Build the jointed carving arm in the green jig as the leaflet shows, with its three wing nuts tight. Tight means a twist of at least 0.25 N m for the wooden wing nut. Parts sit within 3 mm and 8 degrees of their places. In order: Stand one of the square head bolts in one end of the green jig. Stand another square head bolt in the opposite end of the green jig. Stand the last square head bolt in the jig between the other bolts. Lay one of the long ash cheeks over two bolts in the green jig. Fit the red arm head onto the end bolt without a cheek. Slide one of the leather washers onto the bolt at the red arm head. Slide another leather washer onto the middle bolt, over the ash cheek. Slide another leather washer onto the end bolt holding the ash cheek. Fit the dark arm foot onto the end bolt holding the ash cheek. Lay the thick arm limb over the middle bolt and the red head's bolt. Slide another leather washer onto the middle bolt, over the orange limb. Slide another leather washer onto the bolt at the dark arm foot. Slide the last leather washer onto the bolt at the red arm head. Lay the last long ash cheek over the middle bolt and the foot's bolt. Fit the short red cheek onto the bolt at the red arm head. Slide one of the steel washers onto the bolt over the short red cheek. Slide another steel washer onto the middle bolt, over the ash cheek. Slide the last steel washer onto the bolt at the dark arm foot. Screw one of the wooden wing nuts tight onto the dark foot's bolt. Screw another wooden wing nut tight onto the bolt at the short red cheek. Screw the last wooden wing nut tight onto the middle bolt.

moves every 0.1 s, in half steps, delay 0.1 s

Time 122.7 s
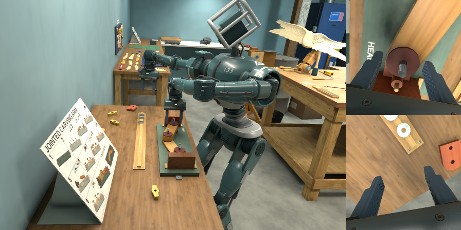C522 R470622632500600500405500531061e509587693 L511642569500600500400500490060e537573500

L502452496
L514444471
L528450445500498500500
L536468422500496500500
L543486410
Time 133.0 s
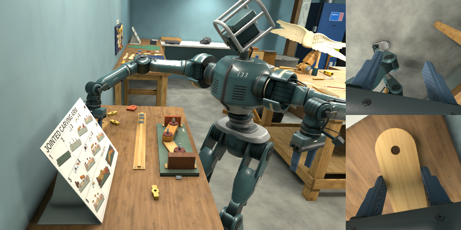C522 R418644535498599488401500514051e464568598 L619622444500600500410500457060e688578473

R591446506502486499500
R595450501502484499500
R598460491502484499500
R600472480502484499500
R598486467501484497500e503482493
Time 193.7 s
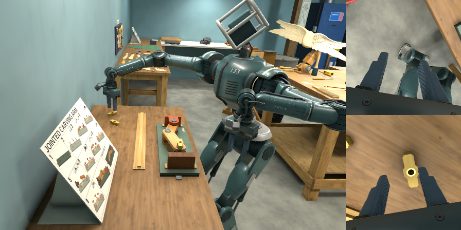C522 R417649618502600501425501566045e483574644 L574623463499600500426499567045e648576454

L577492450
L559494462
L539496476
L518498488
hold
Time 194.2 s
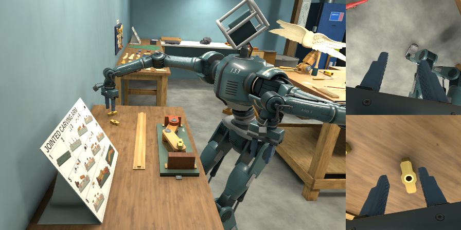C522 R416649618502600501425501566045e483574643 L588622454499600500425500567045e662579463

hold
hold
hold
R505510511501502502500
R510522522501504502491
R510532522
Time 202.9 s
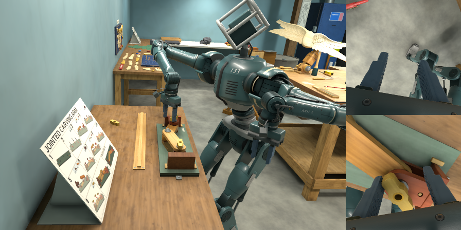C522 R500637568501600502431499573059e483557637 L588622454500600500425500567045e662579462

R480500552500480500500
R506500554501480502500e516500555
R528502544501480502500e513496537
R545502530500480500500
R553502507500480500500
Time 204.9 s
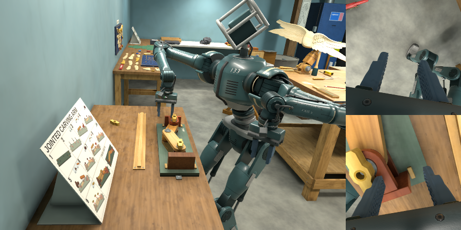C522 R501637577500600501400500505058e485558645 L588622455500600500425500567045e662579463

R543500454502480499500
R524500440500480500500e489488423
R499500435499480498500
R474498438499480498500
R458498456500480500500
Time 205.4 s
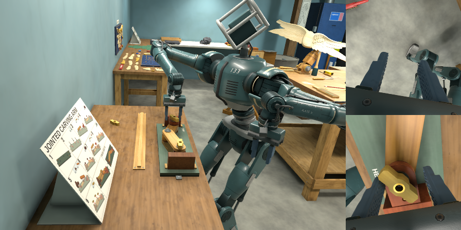C522 R507637563501600502401501486059e482557627 L588622454500600500425500567045e662579462

R445500484498480501500
R446500513498480501500
R457500536500482500500
R477500547500482500500
R498500554499480503500
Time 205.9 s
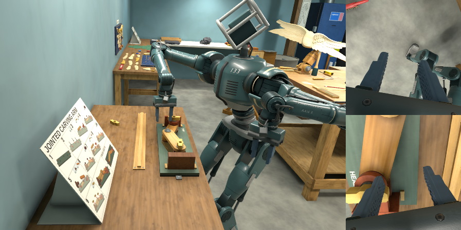C522 R495637564501600502405501468058e483559635 L588622454500600500425500567045e662579462

R524502546501478502500
R547502531500480500500e506496515
R559502506502480499500e498490487
R557500478502480499500e493490454
R544500472502484499480
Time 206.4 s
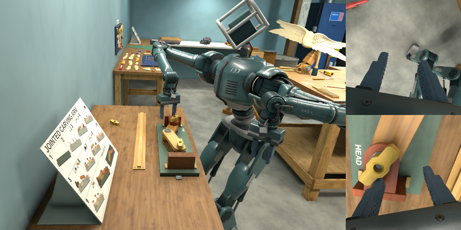C522 R505637571500600502413501450058e483558636 L588622455500600500425500567045e662579462

R527500486
R513500498499520498500
R504500502497558499500
R499500498498586501500
R499500498500598500500e500494500
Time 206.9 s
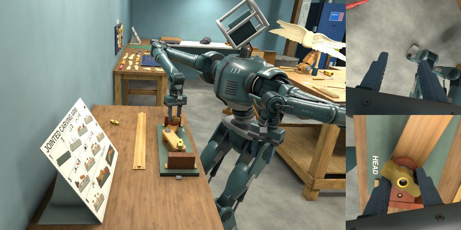C522 R510637569500600502404501471038e483558634 L588622454500600500425500567045e662579462

R499500498500602500500
R499500498500602500500
R499500498500594500500e500496500
R497500499500578500500
R497500499500554500500
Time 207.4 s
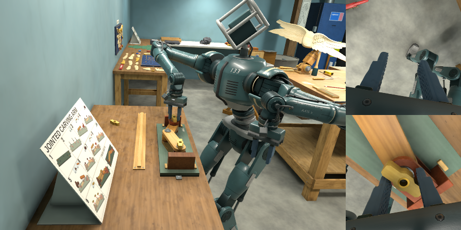C522 R510637569501600502418499557038e483557633 L588622454500600500425500567045e662579462

R497500499498526501500
hold
R499500498500500500500
hold
hold
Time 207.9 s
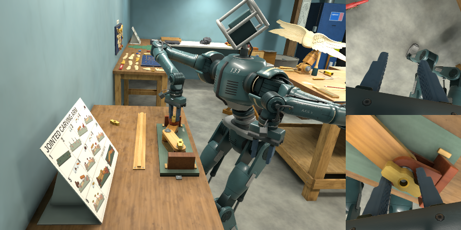C522 R510637569501600502429499570039e483557633 L588622455500600500425500567045e662579463

R497500499500530500500
R497500499500562500500e502492499
R497500499500574500500
R499500498500570500500
R500498500500544500500
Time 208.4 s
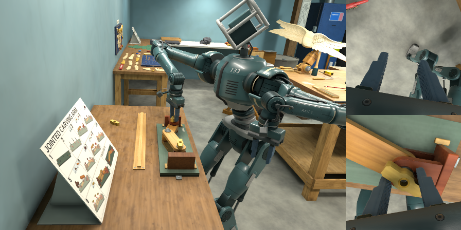C522 R510637569501600502463499593040e483556633 L588622454500600500425500567045e662579463

hold
hold
hold
R500500500500504500500
R500500500500510500500
R500500500500520500500
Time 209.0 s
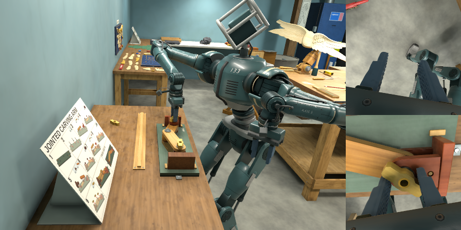C522 R510637569501600502476499597040e483556633 L588622454500600500425500567045e662579463

R500500500500522500500
hold
R500500500500508500500
hold
hold
R500500500500506500505
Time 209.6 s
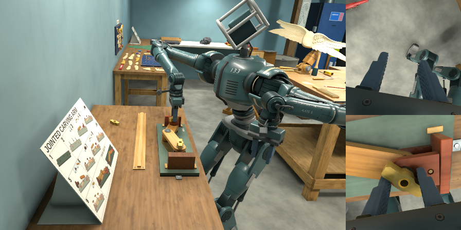C522 R510637569500600502483498599040e483556633 L588622454500600500425500567045e662579463

hold
hold
hold
R498484501500500500500
R494458502500496500500
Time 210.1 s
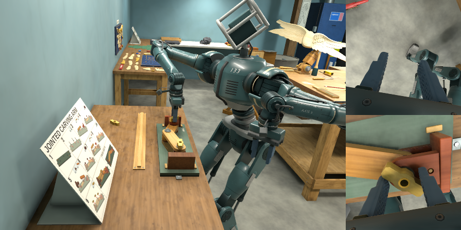C522 R510636569500600502486498599045e483556634 L588622454500600500425500567045e662579463

R477446506500480500500
R447446514500456500500
R429466520500440500500e513498547
R423492518500434500500
R422514517501432502500
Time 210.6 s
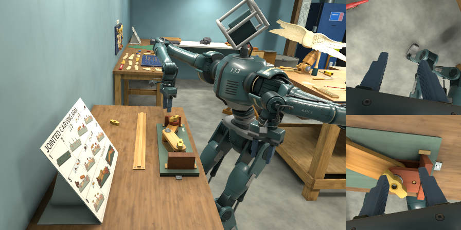C522 R496626572501600501447499585045e486554644 L588622455500600500425500567045e662579463

R420524518501432502500
R421526520501432502500
R423528518500432500500
R422528517500432500500e500518510
R422526517498432501500e498514501
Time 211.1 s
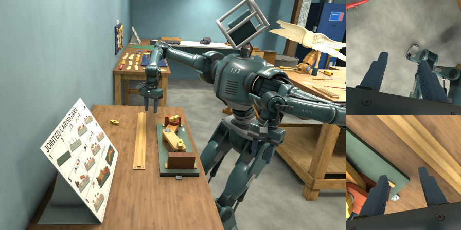C522 R475633577501600502407500537045e486561649 L588622454500600500425500567045e662579463

R421526520499432503500
R421528520501432502500
R423528518500432500500
R422526517500432500500
R423528518501432502500
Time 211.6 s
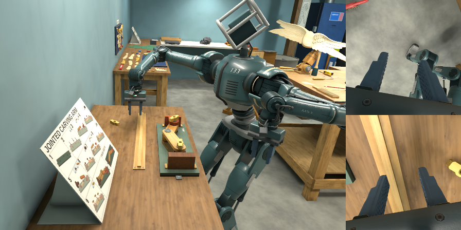C522 R453641583501600502403502475045e484566647 L588622454500600500425500567045e662579462

R423528518501432502500
R423528518498432501500
R426526516498434501500
R438522516501446502500
R456514510501462502500
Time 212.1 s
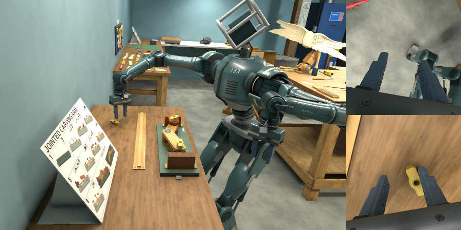C522 R434648587501600502433502425045e482573640 L588622454500600500425500567045e662579463

R475508505500476500500
hold
hold
R500500500
hold
R495506503
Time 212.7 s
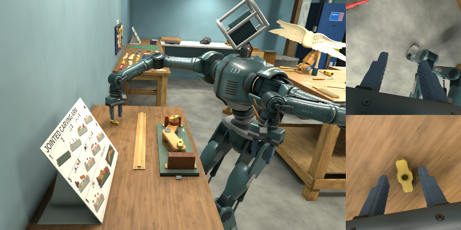C522 R431649588501600502442502419045e481574638 L588622454500600500425500567045e662579462

R487518509
R485530510500500500491
R490536507
R495534503
R499526503e497508492
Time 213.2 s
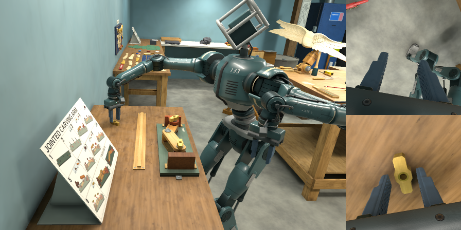C522 R428656590501600502442502419036e481578636 L588622454500600500425500567045e662579462

R498516501e498502494
R500506500
hold
hold
R500500500500500500464
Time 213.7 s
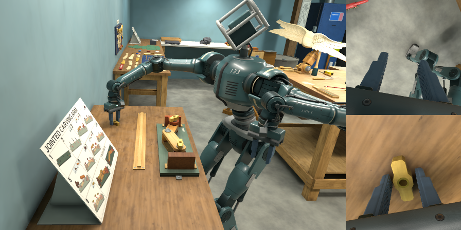C522 R428659590501600502442502419036e481578636 L588622454500600500425500567045e661580462

hold
hold
hold
hold
hold
R503488498
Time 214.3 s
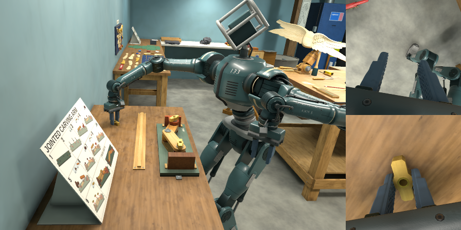C522 R428659590501600502442502419025e481578636 L588622454500600500425500567045e661580462

R510464493500498500500
R530450480
R562454460500496500500
R584460445500494500500
R589462442500492500500
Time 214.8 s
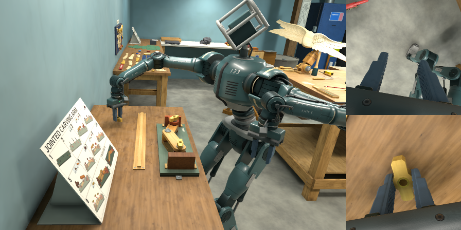C522 R437649584500600502444502417025e482572640 L588622454500600500425500567045e661580462

R589462442500492500500
R588462440500494500500e499470484
R588462440499494498500
R590464441501494497500
R590464441501492497500
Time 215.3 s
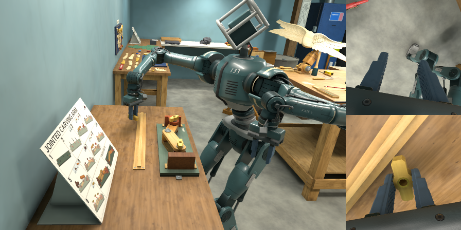C522 R461639568500600502449501414025e482565636 L588622454500600500425500567045e661579462

R588462440500492500500
R589464442500494500500
R590468441500494500500e502472446
R588480440499494498500e503476437
R586498441499492498500
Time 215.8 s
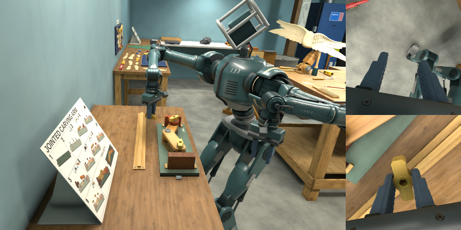C522 R488629550499600502455502411025e482558622 L588622454500600500425500567045e661579462

R573512450
R552518467500496500500
R526514482
R510508493
hold
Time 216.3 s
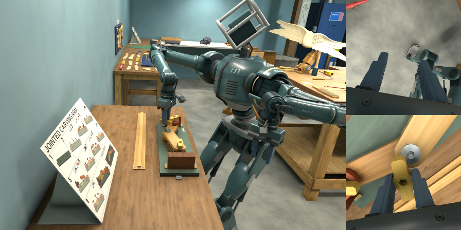C522 R500632542499600502458501409025e483559612 L588622454500600500425500567045e661579462

hold
hold
R505500489
R510502479
R512504475
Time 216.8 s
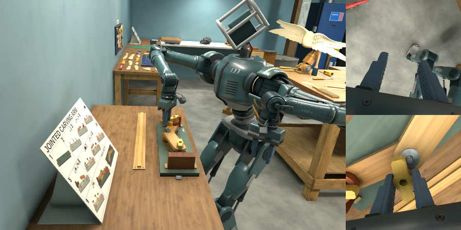C522 R501632540499600502458501409025e483559609 L588622454500600500425500567045e662579462

R509506477499500498500
R506506484
R504508492
R501516497
R500522500500504500500
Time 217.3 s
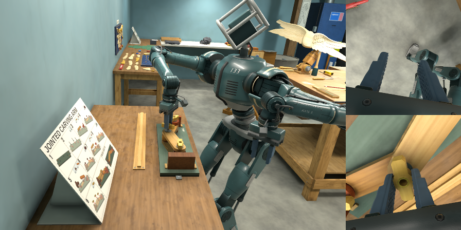C522 R502635536500600501458501409025e483561605 L588622454500600500425500567045e662579462

R500514500500532500500
R500504500500562500500
R500504500500580500500e502492499
R500506500500586500500
R500506500500588500500
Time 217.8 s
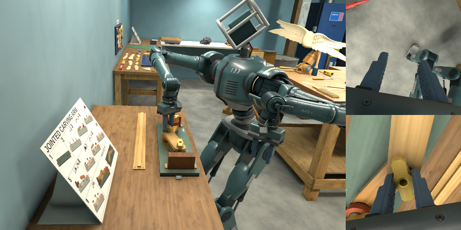C522 R503636536500600502417501444025e484560605 L588622455500600500425500567045e662579462

R500506500499590498500e503488498
R500506500499590498500
R500506500500586500500
R500506500500576500500
R500506500500562500500
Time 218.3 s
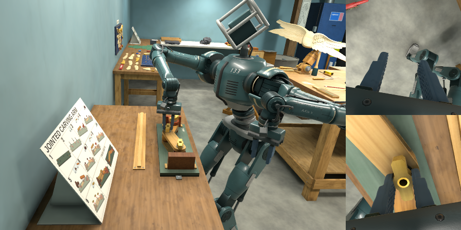C522 R502636536500600502402500520025e484557604 L588622455500600500425500567045e662579462

R500506500500536500500
hold
hold
R500506500499502498533
hold
